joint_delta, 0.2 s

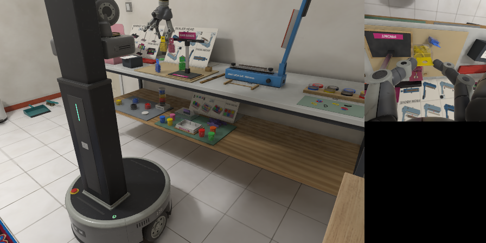R joints 25 16 27 119 -9 47 -101, 531 45 1034, 9 17 -98, 3 99 17, 32, tips 0 -29 176, 30 127 155, 0 26 179, -30 126 155. Torso joints 801. Base. Camera -726 -960 1211, 74 51 -43, 56 -83 -2

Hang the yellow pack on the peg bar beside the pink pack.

R555503484497504516429485t500506498m500492498 B500500500
